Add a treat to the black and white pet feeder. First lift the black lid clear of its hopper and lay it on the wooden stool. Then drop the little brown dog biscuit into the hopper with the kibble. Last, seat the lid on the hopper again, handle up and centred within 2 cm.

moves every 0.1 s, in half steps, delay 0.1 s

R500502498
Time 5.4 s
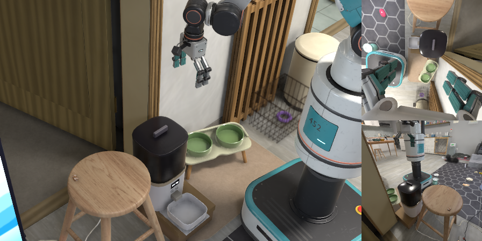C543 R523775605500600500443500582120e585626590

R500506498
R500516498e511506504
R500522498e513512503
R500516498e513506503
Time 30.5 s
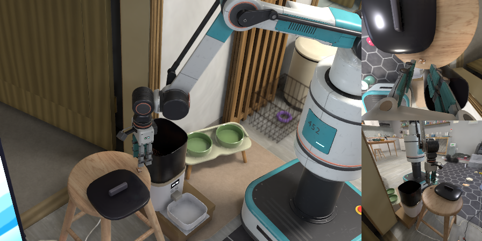C543 R484835563500600500461500592040e550686568

hold
hold
hold
R499518496500502500500
R499534494
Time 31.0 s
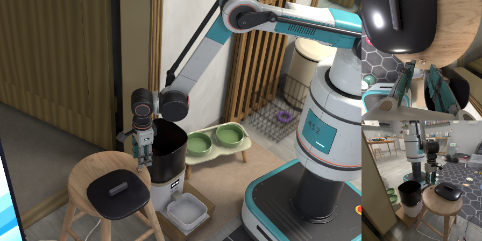C543 R484835563500600500460500592040e549688568

R499540496500502500500
R500538498
R500530498
R500520498
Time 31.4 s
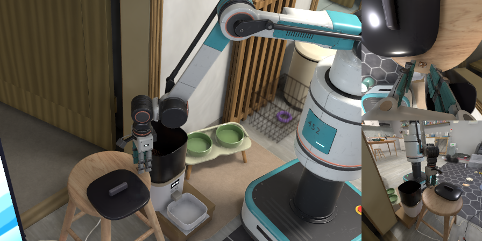C543 R484843563500600500462500592040e548695567

R500512500
R500506500
hold
R500502498500500500479
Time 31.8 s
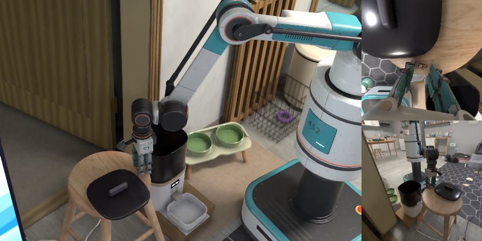C543 R484845563500600500462500592040e548697567

hold
hold
hold
hold
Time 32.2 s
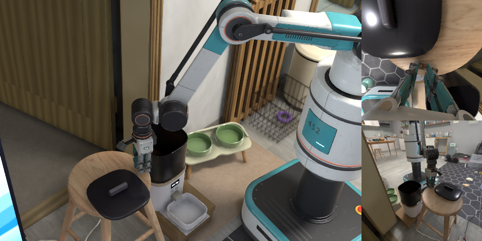C543 R484845563500600500462500592022e548697567

hold
R500488498
R500470498
R500458500
R501452504
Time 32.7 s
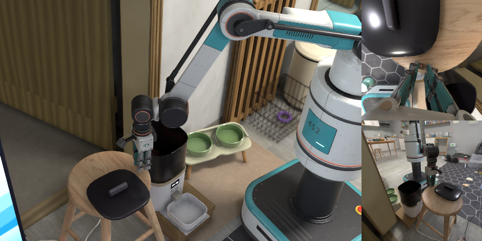C543 R484841563500600500462500592022e548694567

R509450523502508500500
R518454547502516500500
R527470568500524500500
R532488581500530500500
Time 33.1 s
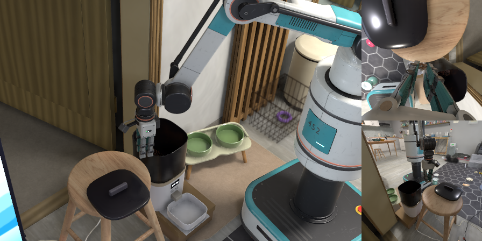C543 R487830571500600500470500595022e550682570

R535500585500534500500
R535502585500534500500
R534502583502534500500
R534502583502534500500
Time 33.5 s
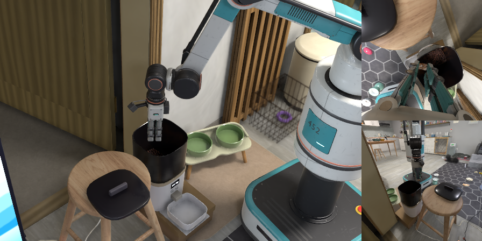C543 R495829590499600499495501600022e552678582

R533502585502534498500
R535504585502534498500
R534510583500534500500
R532518581500534500500
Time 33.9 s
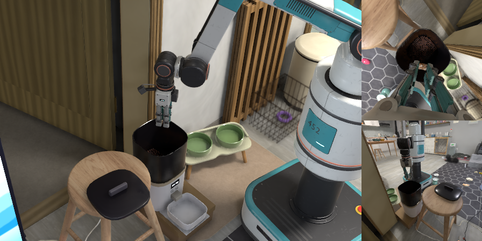C543 R503829609500600500522500598022e554676595

R527538568502532500500
R521558551502528500500
R510562527502520500500
R503554505502510500500
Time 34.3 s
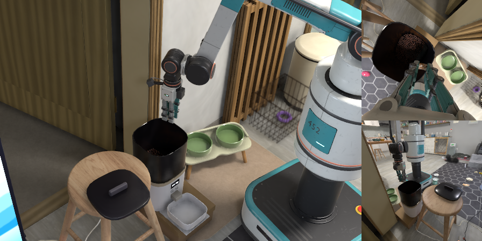C543 R508838623500600500544501590022e555682606

R500540498
R500524498
R500512498
hold
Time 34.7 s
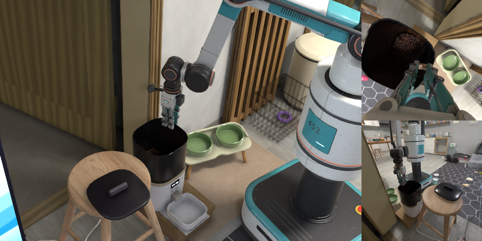C543 R508846623500600500546500589022e553691607

hold
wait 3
R500500498
hold
hold
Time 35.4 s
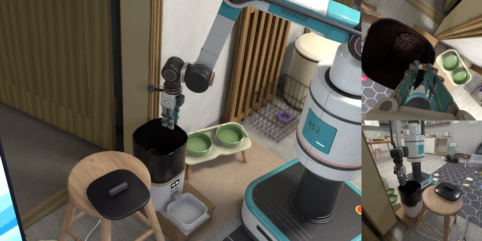C543 R508846623500600500546500589022e553691607

hold
R500502498500500500521
hold
hold
hold
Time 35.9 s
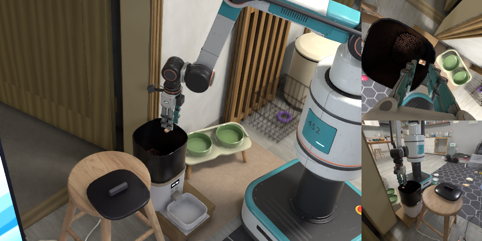C543 R508846623500600500546500589044e553691607

hold
hold
hold
hold
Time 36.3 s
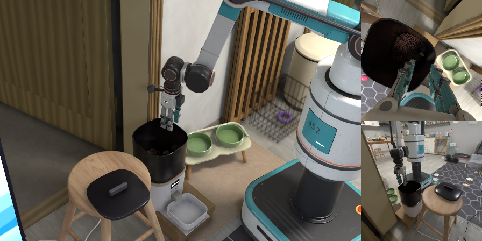C543 R508846623500600500546500589043e553691607

hold
R500498500
R500486500
R500468498
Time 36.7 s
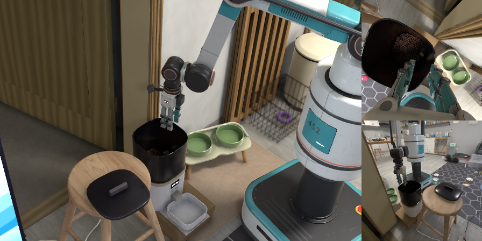C543 R508845623500600500546500589043e553690607

R500444498500498500500
R497426495500494500500
R488424472500484500500
R476434446500474502500
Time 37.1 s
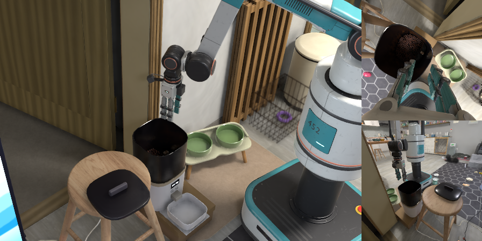C543 R508831622500600500543500590043e556679606

R466456426501468504500
R461478412499466504500
R455492405499464504500
R455500405499464504500
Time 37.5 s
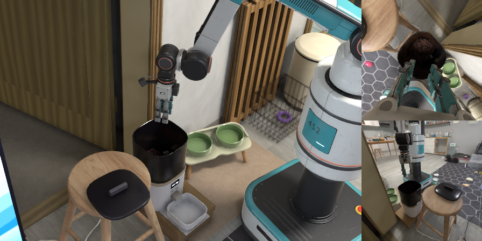C543 R500822605497600499519501598043e556670595

R457502405499464504500
R457502407499464504500
R459502406499466504500
R457504407499466504500
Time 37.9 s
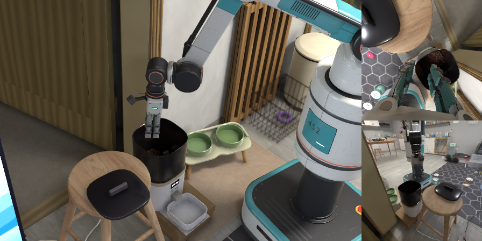C543 R490822584495600498491501600043e554671582

R457504405499464504500
R457502405499464506500
R459502406499466506500
R457504407499466504500
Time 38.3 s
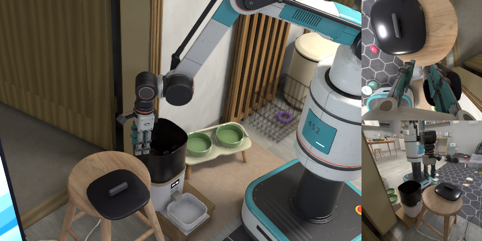C543 R481822563492600496464501593043e553675570

R457506407499466504500
R459510406497468505500
R461516414498474502500
R466522429498484502500
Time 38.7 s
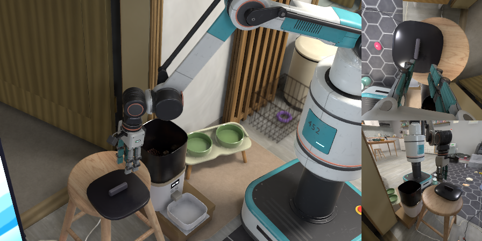C543 R472823543491599493442500581043e552680560

R477526452498494502500
R489526476
R496518491
hold
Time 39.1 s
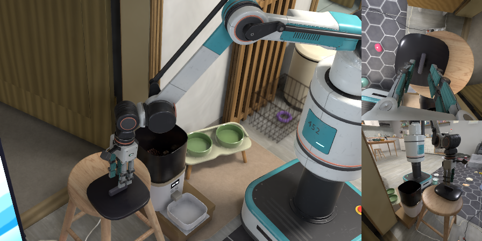C543 R468828534491599493438500579043e551688554

hold
hold
hold
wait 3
R500518500
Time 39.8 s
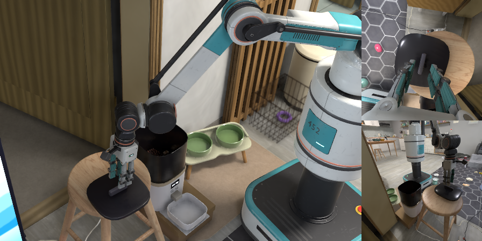C543 R468828534491599492438500579043e551689554

R500534500
R498538498
R500534498
R500526498
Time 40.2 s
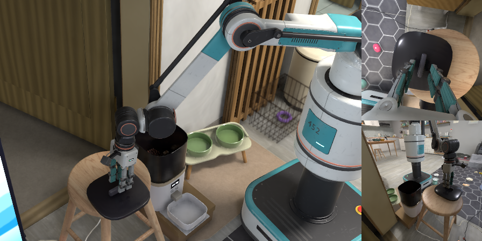C543 R468834534491599492438500579043e550694554

R500520498
hold
hold
R500504498500500500460
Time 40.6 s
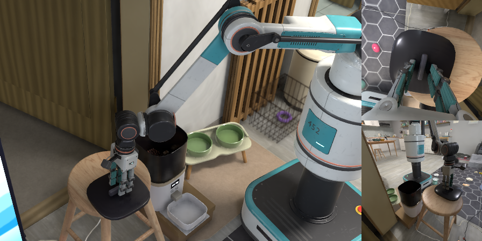C543 R468837534491599492438500579043e550697554

R500504498500500500460
R498504500500500500460
hold
R500502498502500500470
hold
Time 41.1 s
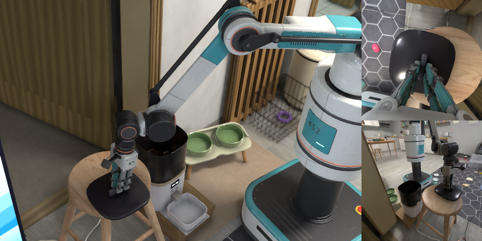C543 R468837534491599492438500579013e550697554

R500504498500500500500
hold
hold
R500502498
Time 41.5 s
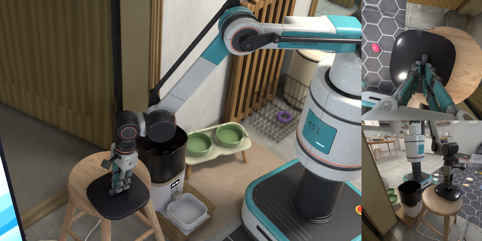C543 R468837534491599492438500579013e550697554

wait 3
R500492498
R500480502
R505470515
R513464532
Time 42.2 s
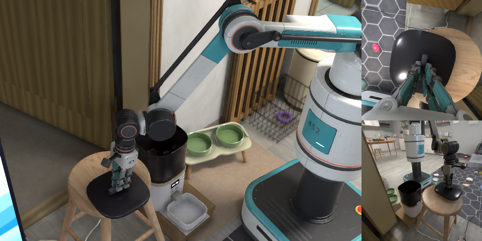C543 R468835534491599492438500579013e550695554

R524468556500498500500
R535478576
R539488588500496500500
R540496592502494500500
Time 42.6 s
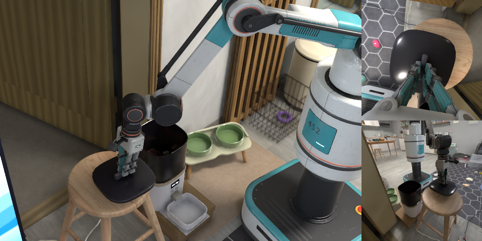C543 R473827546490599492438500578013e551684561

R538500590502494498500
R538502590
R540502592500496500500
R540502592502494500500
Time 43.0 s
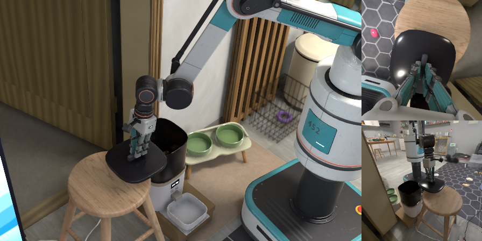C543 R482826567491599492435500576013e551678573

R540504590502494500500
R538504590502494500500
R540506592
R540510590500496498500
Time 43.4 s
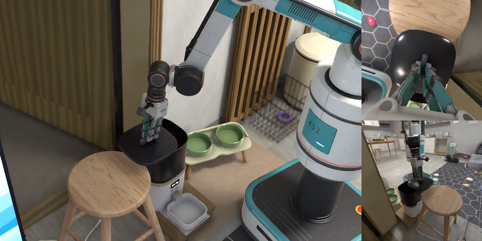C543 R491827588491599491431500572013e553675586

R537522584
R532536575502496500500
R520548547
R508550519
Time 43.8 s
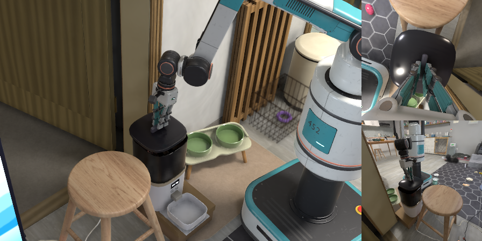C543 R500831607491599491429500570013e554678599

R501540504
R500526500
R500518498
R500514498
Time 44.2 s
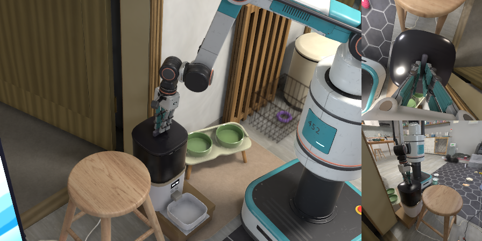C543 R501840610491599491429500570013e553686601

R500510498
hold
hold
R500502498500500500500
hold
